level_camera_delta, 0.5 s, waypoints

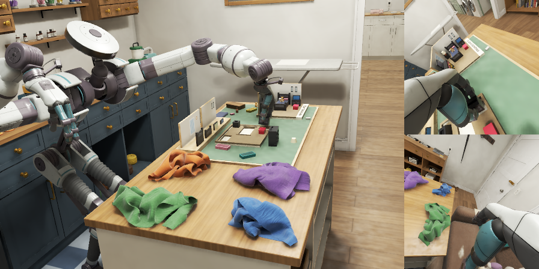R -455 370 1138, 1 100 0, 68 -1 -73, 119, tips 21 -14 152, 30 130 154, 6 130 155. L 259 588 1811, -18 97 -15, -38 -21 -90, 23, tips 22 -37 153, 34 -80 154, 9 -80 154. Base. Camera 670, -2 34 94, 100 7 0

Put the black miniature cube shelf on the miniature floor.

R500500500t500500500m500500500 L499509499502500499485t501484495i499508498m500507497 B500500500
